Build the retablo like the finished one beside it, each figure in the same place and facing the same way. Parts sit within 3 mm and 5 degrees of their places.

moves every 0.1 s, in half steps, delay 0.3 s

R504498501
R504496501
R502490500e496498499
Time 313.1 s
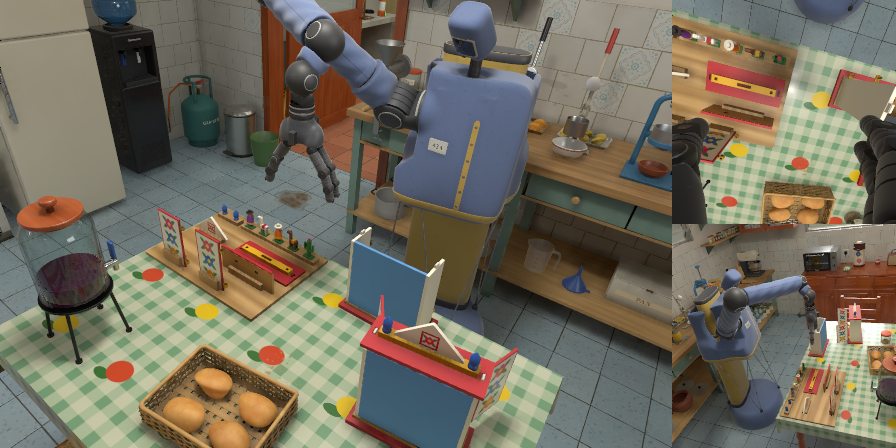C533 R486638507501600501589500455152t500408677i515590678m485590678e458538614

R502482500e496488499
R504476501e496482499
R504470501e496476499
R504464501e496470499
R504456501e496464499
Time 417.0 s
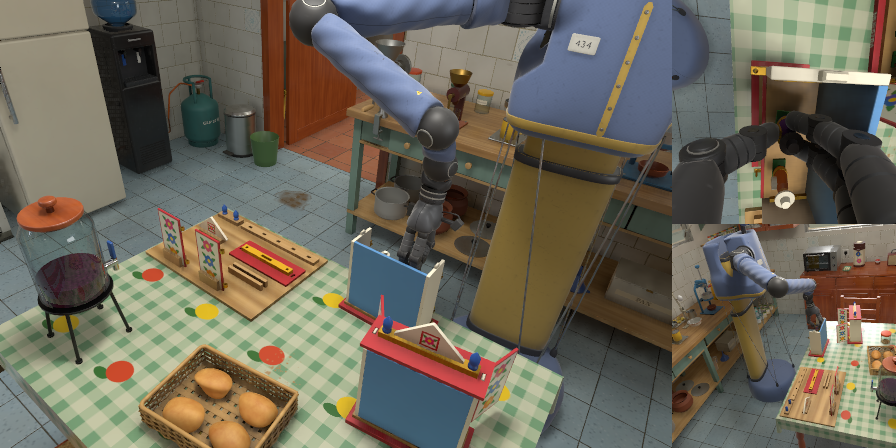C533 R558675472491599487440484421006t500484676i515511678m485515678e491549552

hold
hold
R502498500
hold
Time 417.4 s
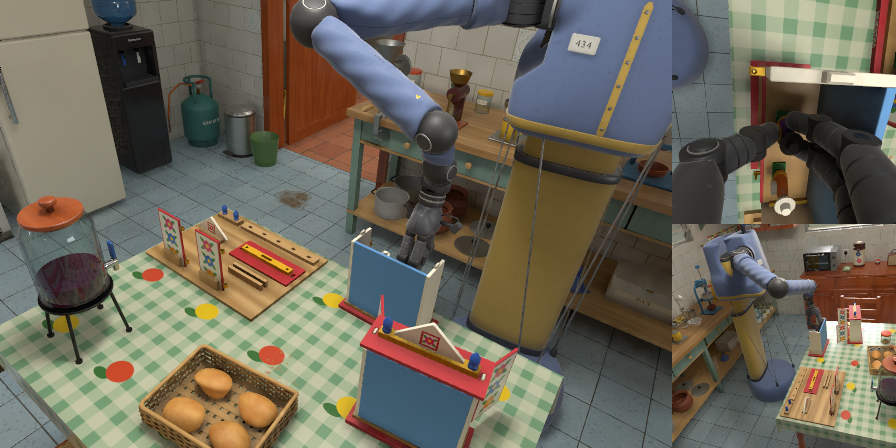C533 R558677472491599487440484421006t500484676i515511677m485515678e492551552

Rt500509496i500496498
Rt500505498i500498499m500494498
Rt500499500i500501500m500501500
Rt500498500i500502500m500502500
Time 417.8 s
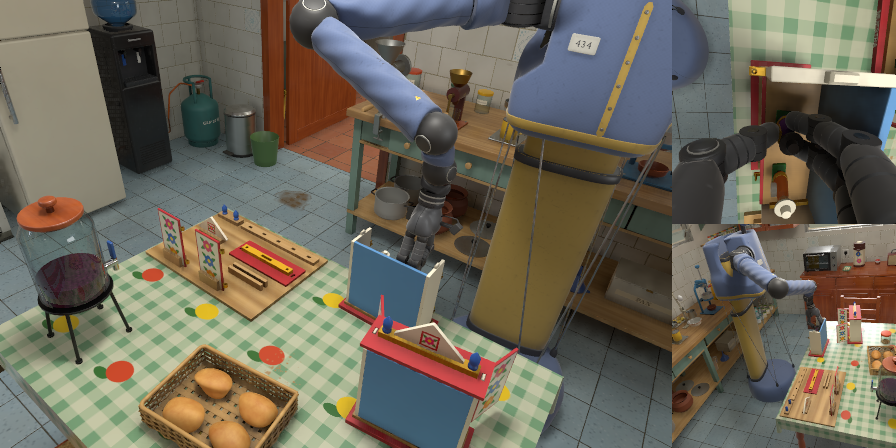C533 R558677472491599487440484421007t500484676i515511677m485515678e492551552

Rt500498500i500503500m500502500
Ri500502500
Ri500501500
R504498501498500501500t500497500i500504500m500504500
R504498501493500504500t500499500i500501500m500502500
R503490503492500506500t500495500i500508500m500507499
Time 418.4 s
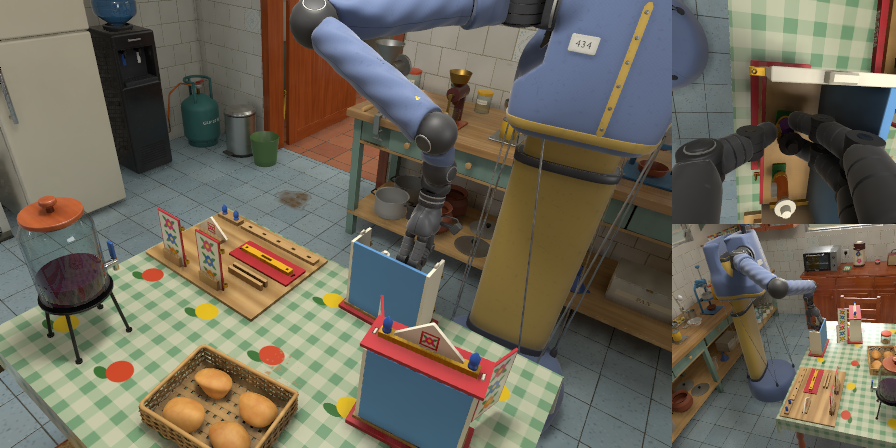C533 R558677472491599487440484421011t500482676i515514677m485517679e492551552

R503478503493500504500m500504499
R505460503495498505500m500503500e495478511
R508444508495498505500e495470513
R522444528495492505500e494474525
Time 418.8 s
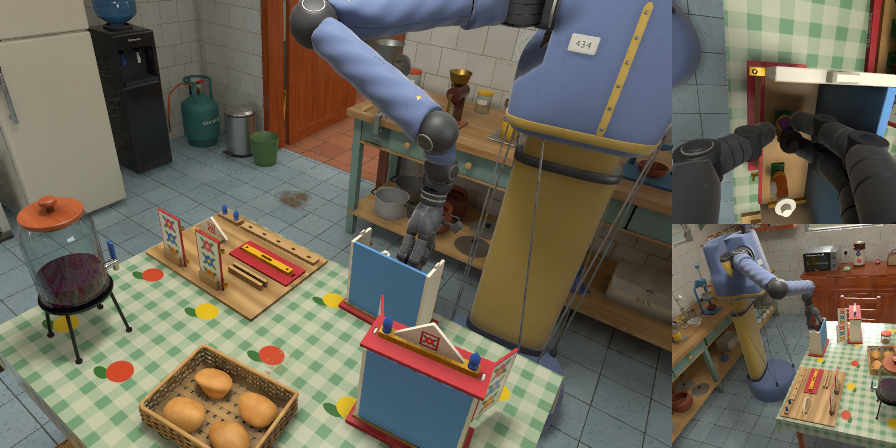C533 R558676472488598483441479422018t500479676i515518677m485521678e491551553

R539460559497484503500e492486541
R538474584500468502500e486496581
R520484600502452500500e485498632
R491492593504444501500t500493500i500508501m500506500
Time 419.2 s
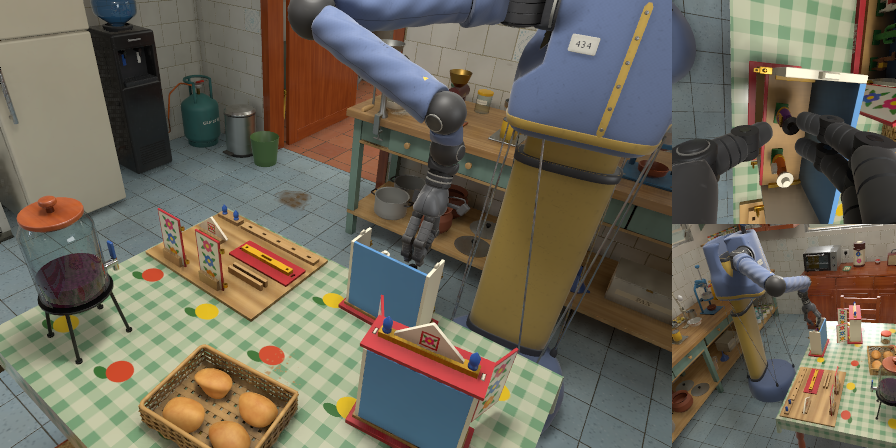C533 R561666478487597478447474420024t500476676i515522678m485523678e490545557

R467498574504444501500
R450502557506446501500
R442506551506444501500i500503500
R439506553506442501500
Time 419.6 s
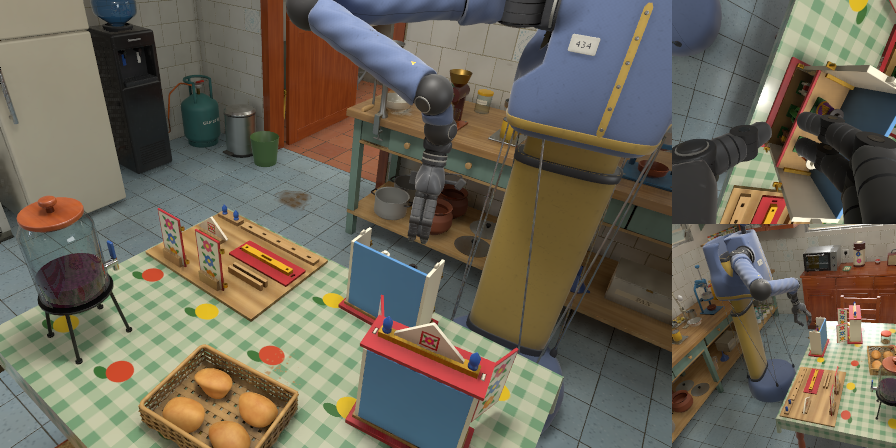C533 R560664497495597476480475405033t500472677i515527678m485527678e487545585

R436506556504438501500e524480626
R431508559504434501500
R424510555505432503500
R421514550505430505500
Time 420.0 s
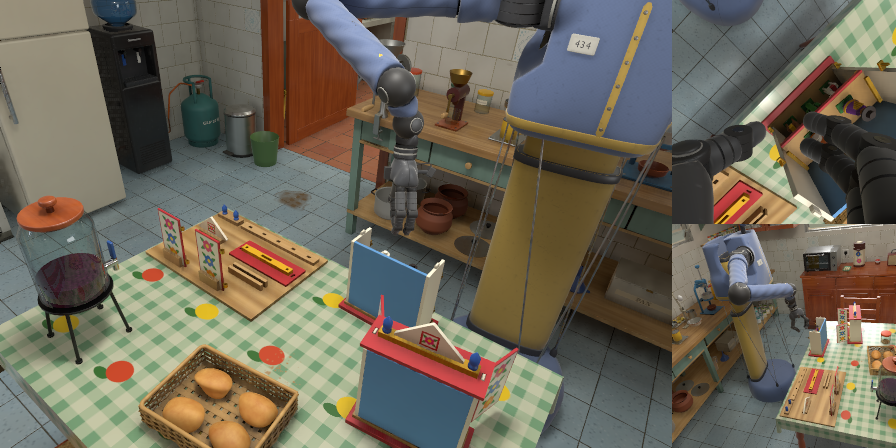C533 R548666507502598479516479404037t500469676i515530678m485529678e489543606

R417516543505428505500
R414518538505428505500
R412520531504426507500
R410522522502426507500
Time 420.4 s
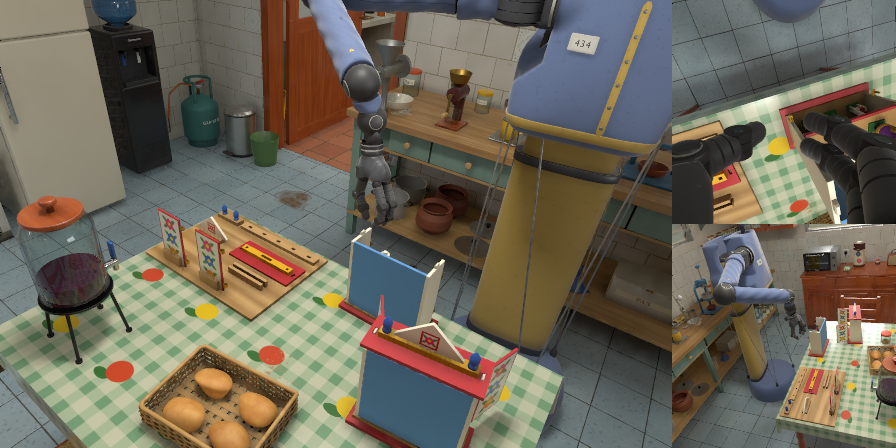C533 R531668518510598485561481423037t500469677i515530678m485529678e493540625

R407522516502428507500e492494482
R405524509500428508500
R404526504500428508500
R404528502500428508500
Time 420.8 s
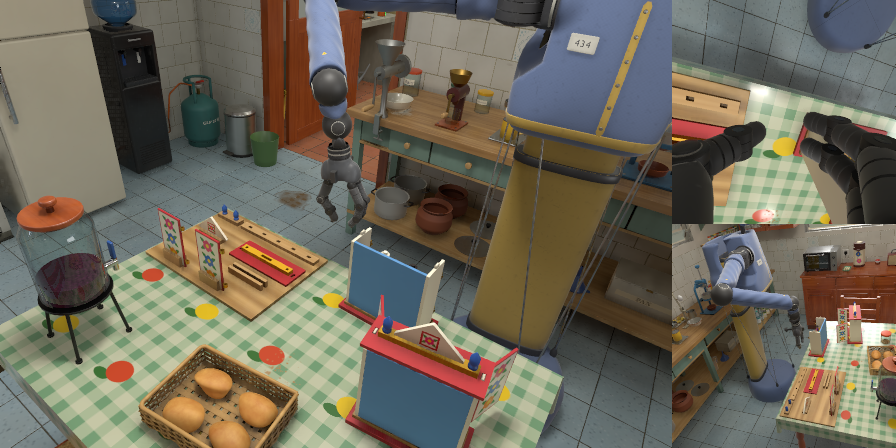C533 R509674524514599494594485471037t500469676i515530678m485529678e493540627

R403526500499428510500
R405526501499428510500e487500453
R404528502499426510500
R403526500499428510500
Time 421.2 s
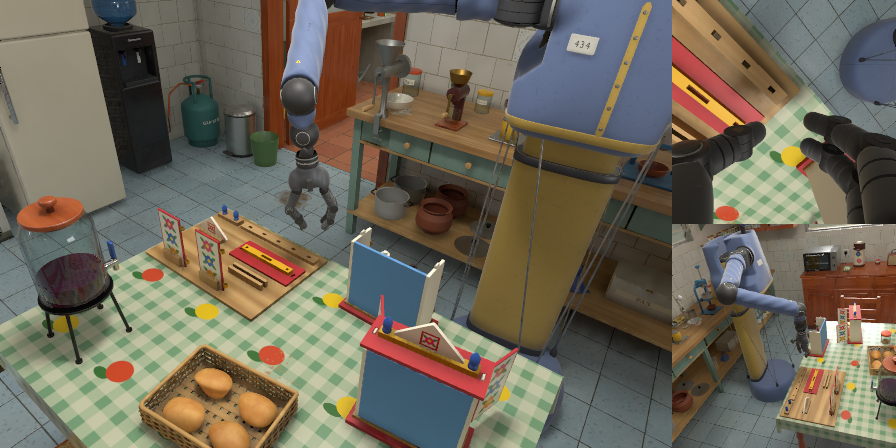C533 R488680524512599499597489523038t500469676i515530678m485529678e491540620

R411532502500434508500
R427542502500444506500
R452546502500460506500
R478538498499480506500
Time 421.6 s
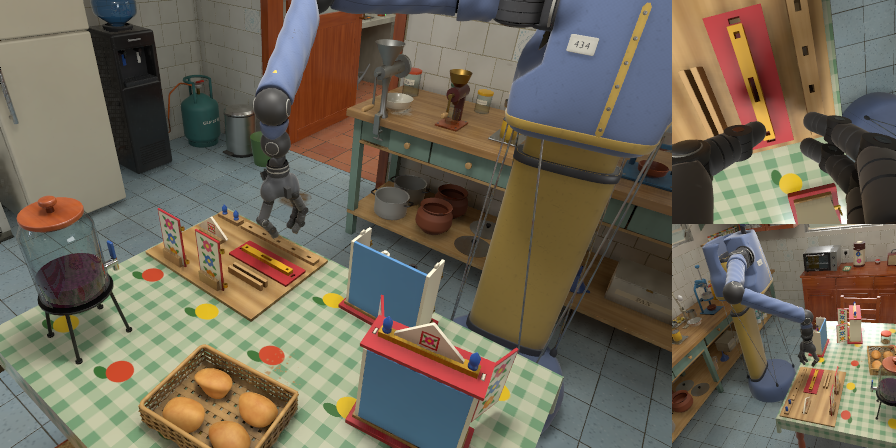C533 R470686524507600502577493564038t500469676i515530678m485529678e490540612

R496526501499494504500
R504510501
hold
hold
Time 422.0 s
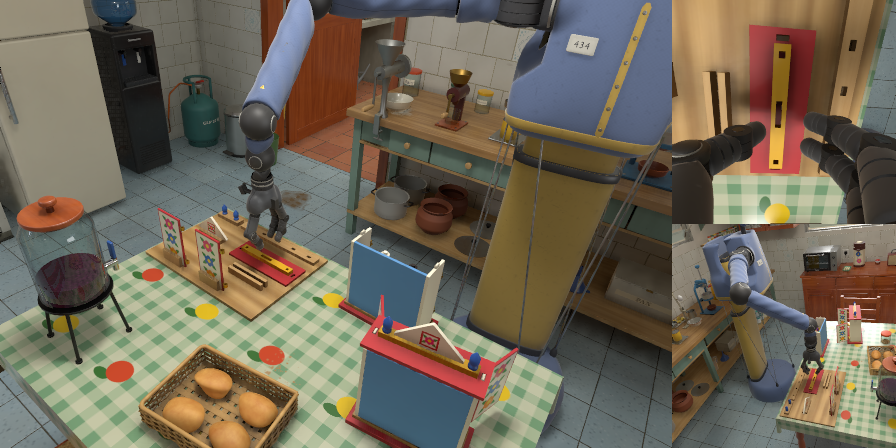C533 R460695524504600503560495580038t500469676i515530678m485529678e488543605

hold
R499504496500500502500
R498512493e499504481
R499526496500500502500e497510472
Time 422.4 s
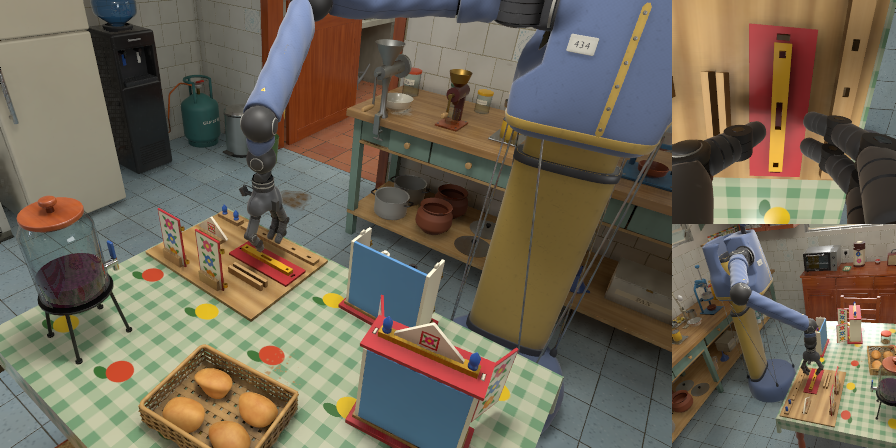C533 R460696524504600503560495580038t500469676i515530678m485529678e488544604

R500536498
R502540500
R502532500t500504500i500496500m500497500
R503524503t500504499i500497499m500496499
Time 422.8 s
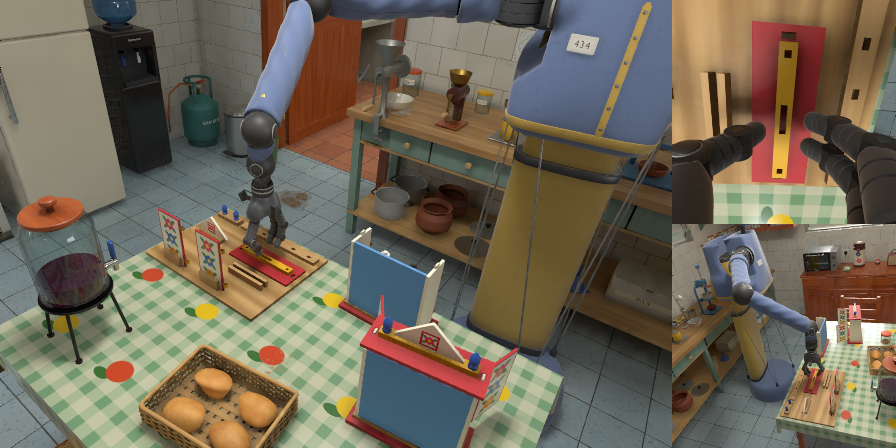C533 R460701523503600503560496580038t500469676i515530678m485529678e488544601

R504514501t500503500i500497500m500497500
R502506500t500504499i500496499m500495499
Rt500510497i500492498m500492498
R502496500t500502500i500498500m500498500
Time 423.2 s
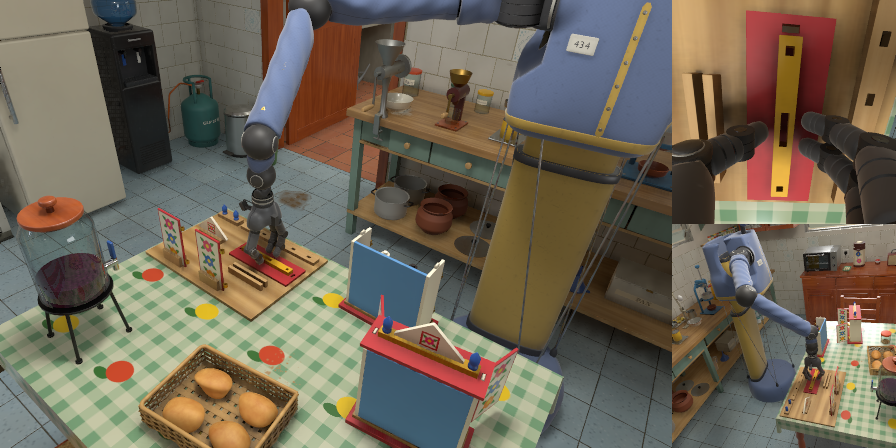C533 R460709523503600503560496580031t500473676i515527678m485526678e488548598

Rt500501501i500498501m500498501
Rt500500502i500498501m500498501
Rt500502501m500496500
Rt500504500i500495500m500495500
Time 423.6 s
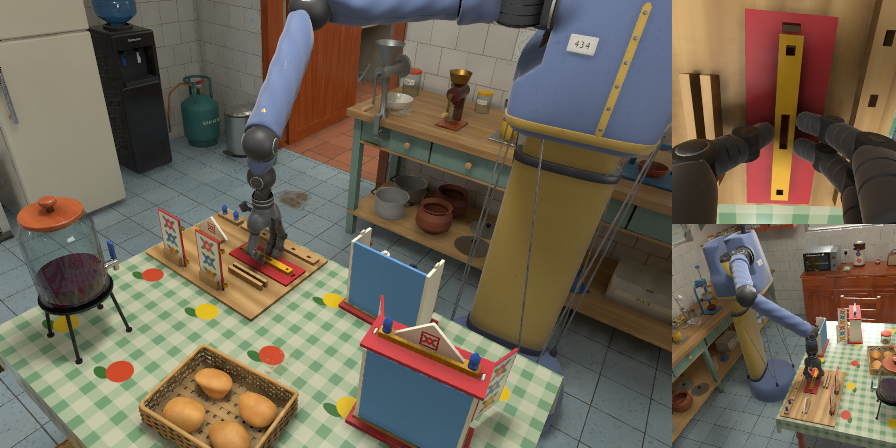C533 R460709523503600503560496580023t500477676i515523678m485522678e488549597

Rt500504500i500496500m500499500
Rt500501500i500499500
Rt500506498i500496498m500494498
Rt500513495i500491496m500489496
Rt500517493i500487495m500485495
hold
Rt500516493i500487496m500486495
hold
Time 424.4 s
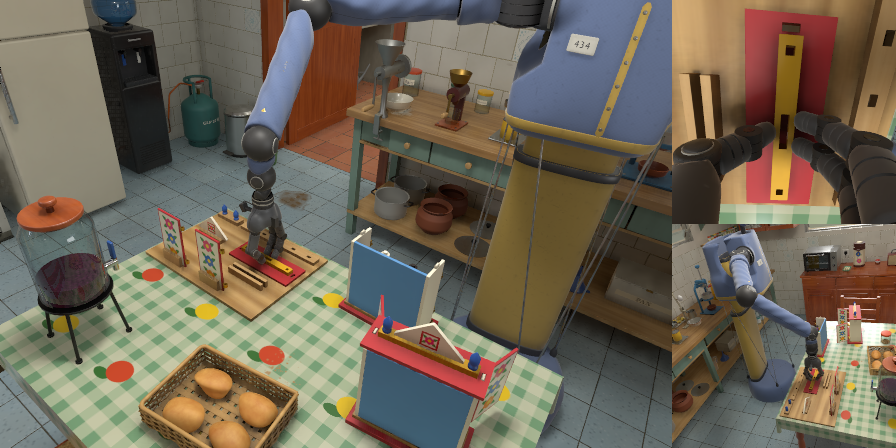C533 R460709523503600503560496580016t500481676i515519678m485519678e488549597

hold
R504486501
R504472501
R504454501t500511496i500491497
R504434499i500494497
R512406493t500509496i500493497
R526388488m500492497e504460534
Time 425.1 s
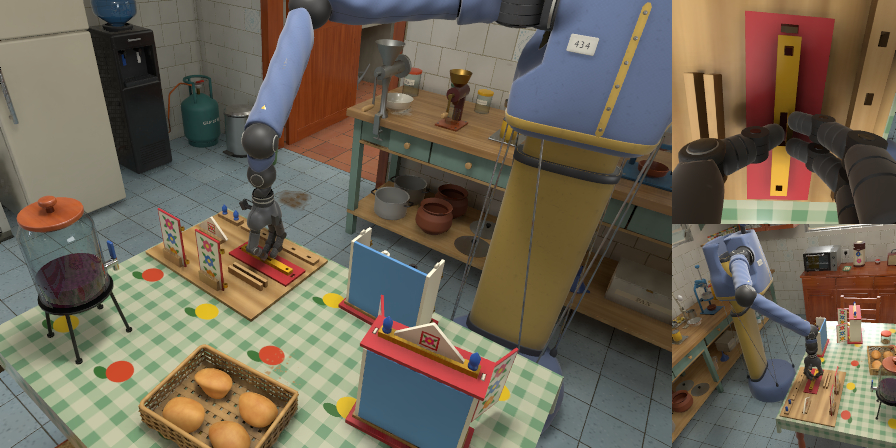C533 R460706523502600503560496580002t500489673i515513676m485513676e488548599

R547384477e502458523
R565386465
R577392458
R577396458
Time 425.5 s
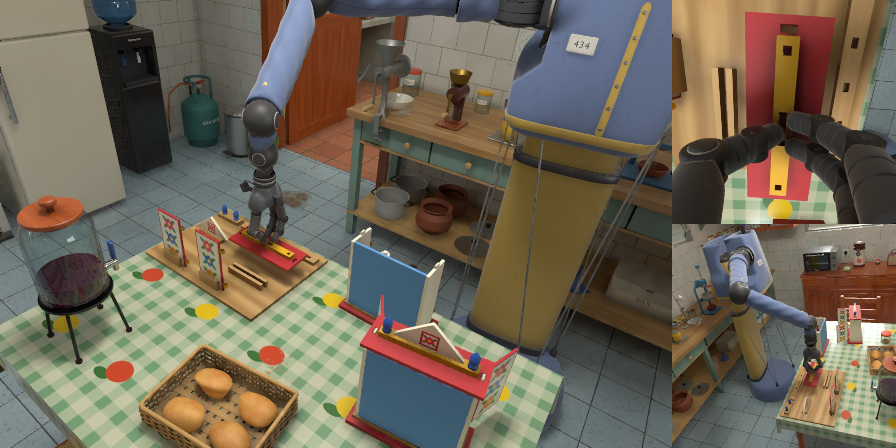C533 R462689522502600502560497580002t500488674i515512676m485512676e489541607

R579394458
R579396458e498472483
R581398457e496466474
R584400455
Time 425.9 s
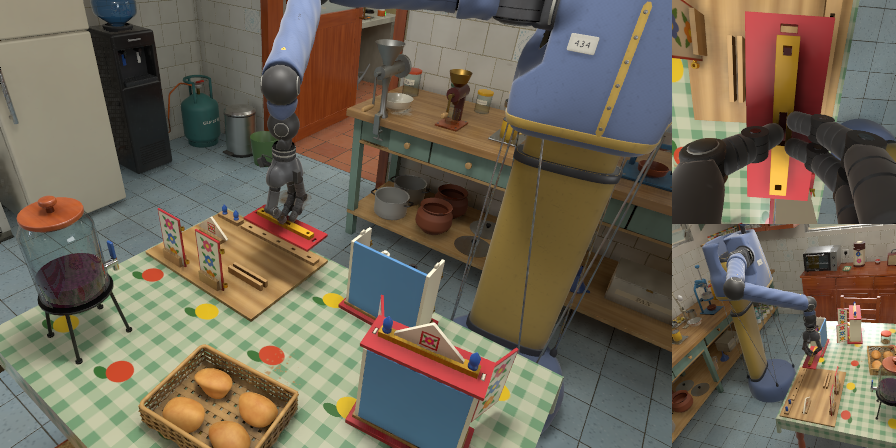C533 R478664513502600502560497580002t500488674i515512676m485512676e489533611

R593412451
R603430446
R612454440e492478426
R615478437e494474412
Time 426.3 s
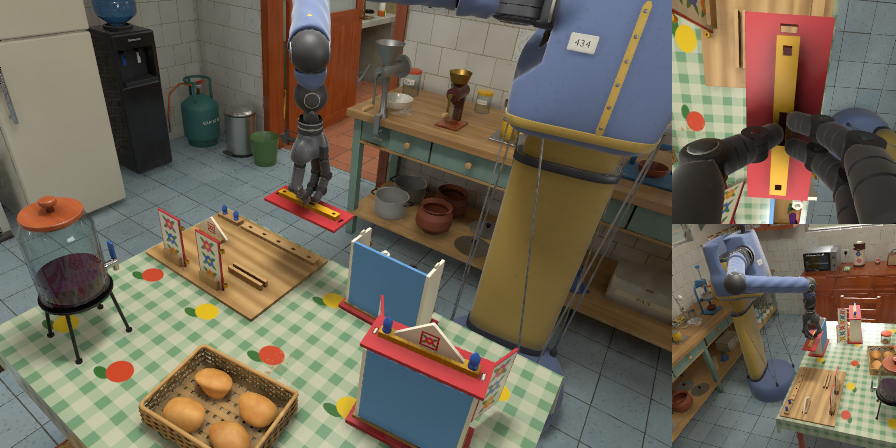C533 R495643505501600503560497580002t500488674i515512676m485512676e488526605

R618500435501500496500e498458396
R619518437e502452385
R617528439500500498500e506472380
R611536444e509502383
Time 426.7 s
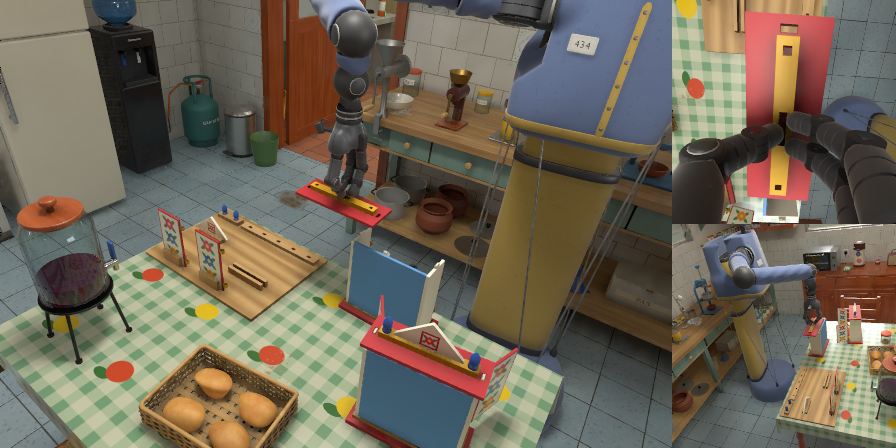C533 R515635494501600503560497580002t500488674i515512676m485512676e487522592

R589548449500500498500e506522403
R562556458e507532425
R531548475e505528456
R512534486
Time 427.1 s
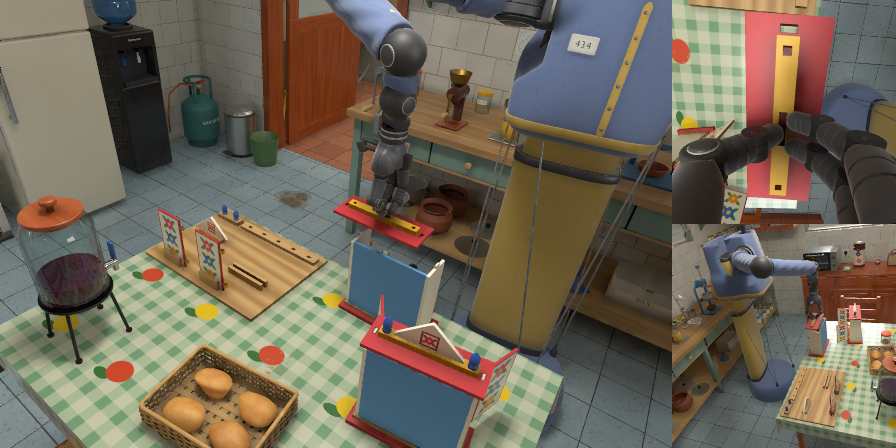C533 R541642480502600504560495580002t500488674i515512676m485512676e490517561

R501514496
hold
hold
R504496499
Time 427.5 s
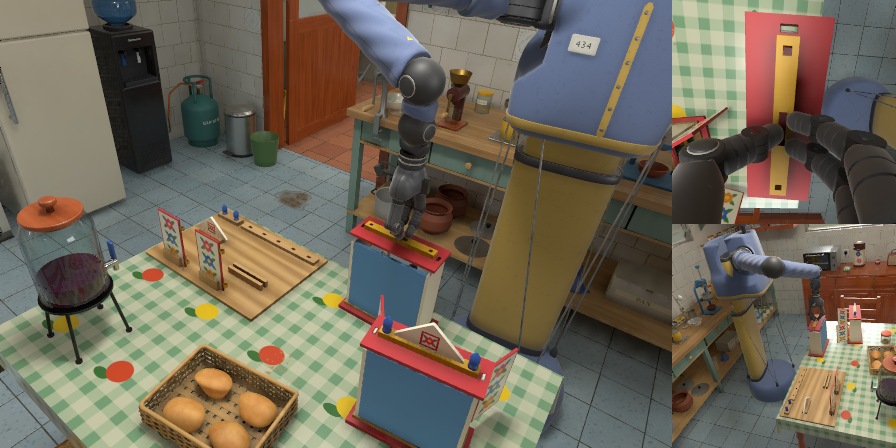C533 R547651475502600505560495580002t500488674i515512676m485512676e491520554

hold
hold
R504496501498500501500
R505494503493500504500
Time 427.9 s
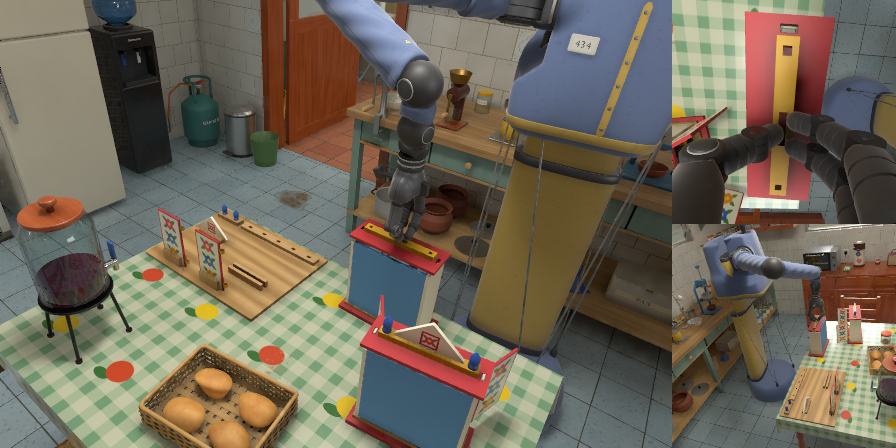C533 R547652475503600504560495580002t500488674i515512676m485512676e491521554

R505496503490502506500
R503500503
R503506503498500501500
R504508501
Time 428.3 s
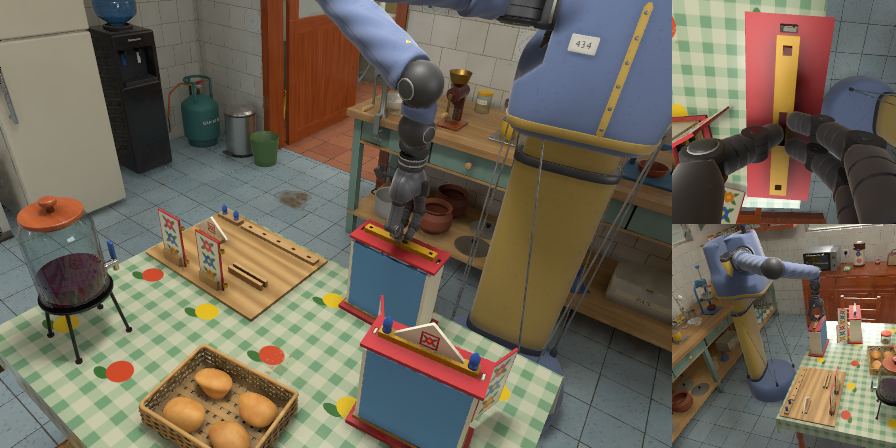C533 R547652475501600501560499580002t500488674i515512676m485512676e490521556

R504508501
R504506501
R504504501
hold
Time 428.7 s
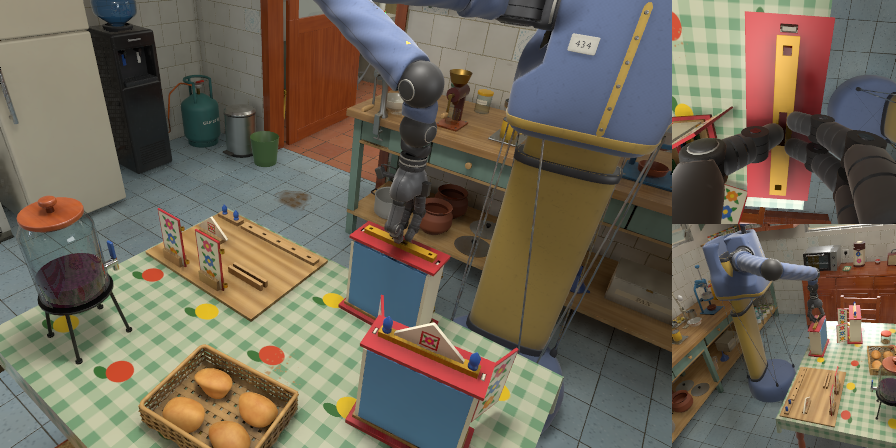C533 R547654475500600499560501580002t500488674i515512676m485512676e490523556

R504496501
hold
hold
hold
hold
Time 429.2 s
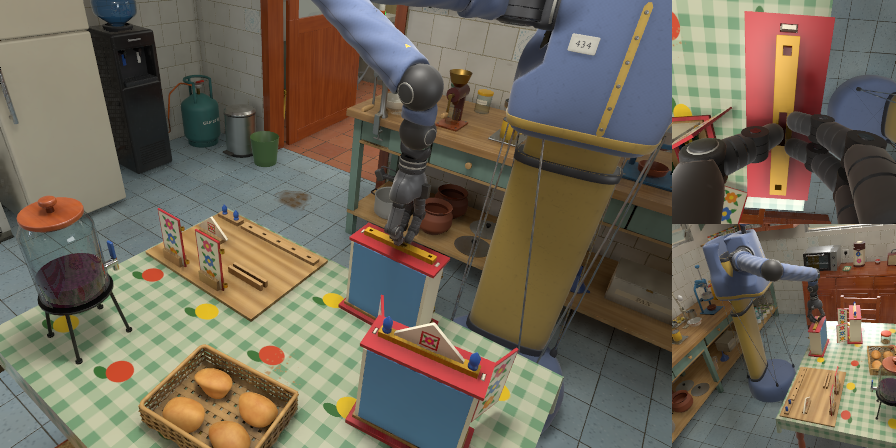C533 R547655475500600499560501580002t500488674i515512676m485512676e490523556

hold
Rt500509496i500494498m500493497
Rt500502499i500499500m500498499
Rt500494502i500506502m500506501
Rt500489503i500509502m500509502
Rt500489503i500509502m500510502
Rm500506501
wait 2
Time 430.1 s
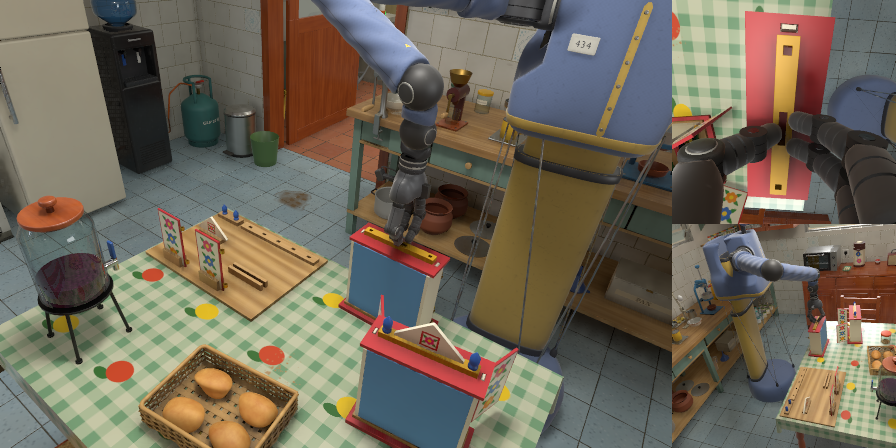C533 R547655475500600499560501580014t500481676i515518677m485517677e490523556

R504494499t500497500i500504500m500504500
R504482499t500497500
R501464502
R494442509
R478442523t500497500i500503500m500502500
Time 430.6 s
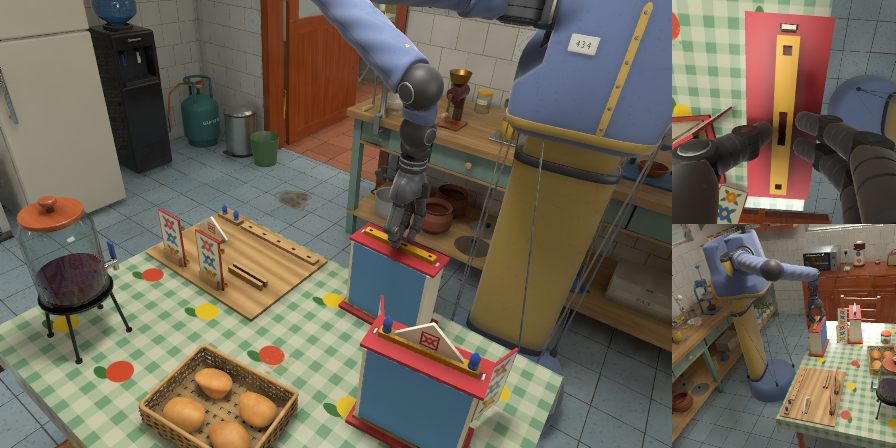C533 R547655475500600499560501580023t500476677i515522678m485522678e490523556

R448478549m500502500e488494586
R424514571e489514609
R411530583e492526622
R406534583e498532621
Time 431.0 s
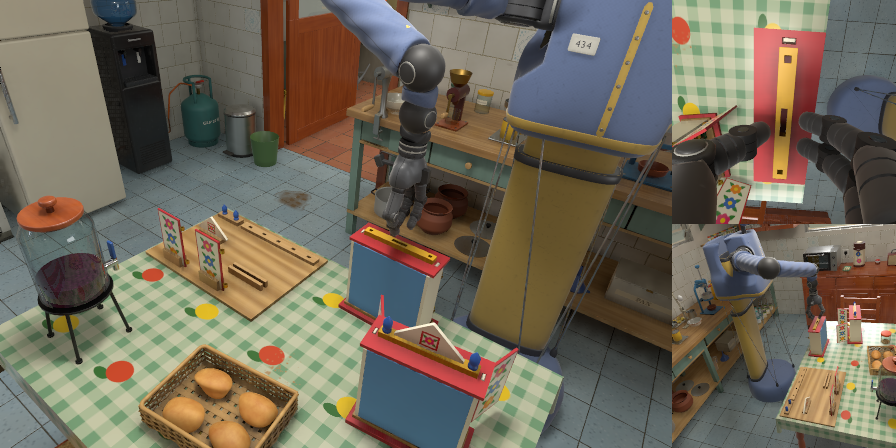C533 R543644478500600499560501580030t500473677i515526678m485526678e489519567

R407532582e503526616
R411532581e507526609
R411530581501500502500e510528606
R409532582e514524600
